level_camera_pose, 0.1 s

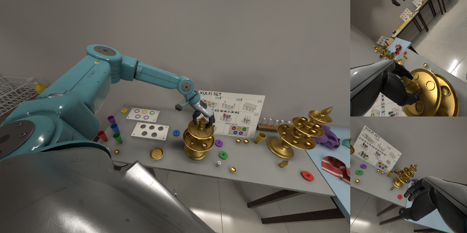R 515 284 -3, 0 100 1, 46 -1 89, 30, tips 15 25 124, 24 70 125, 6 70 125. L 133 447 383, 0 100 0, -96 -1 26, 39, tips 15 -20 125, 24 -73 125, 7 -74 125. Base. Head 39 46. Camera 702, 0 72 70, 100 0 0
R629571249500600501546499589030t500500500i500500500m500500500 L533612346500600500404499526039t500500500i500500500m500500500 B500500500 E500500

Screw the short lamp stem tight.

Rt500501499 L533612345499600500400499502039
